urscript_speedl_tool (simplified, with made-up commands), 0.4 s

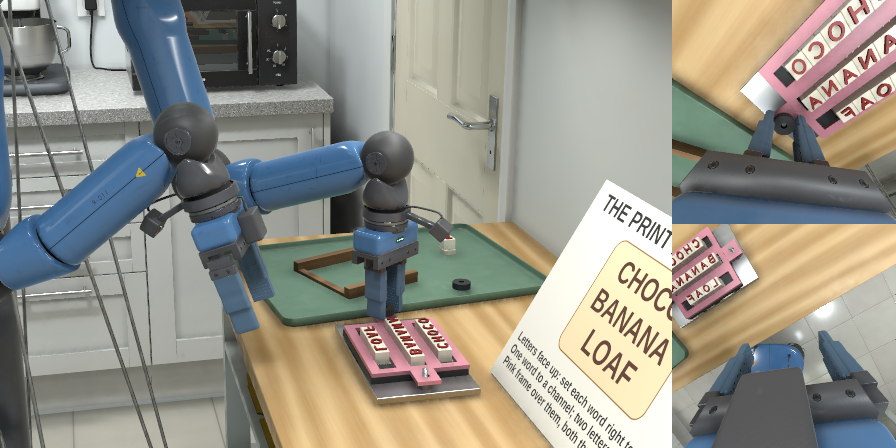R -99 512 1263, 34 94 -4, -12 0 -99, 94. L 73 617 1521, 0 100 -1, -65 0 -76, 29. Base. Camera 661, 0 31 95, 100 0 0

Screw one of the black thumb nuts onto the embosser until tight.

right: speedl(in_tool([0.000, 0.000, 0.000, 0.00, 0.00, 0.00]), a=5)
right: rq_move(0)
left: speedl(in_tool([0.001, -0.001, 0.002, 0.00, 0.00, 0.32]), a=5)
left: rq_move(203)
set_base([0.000, 0.000, 0.000])
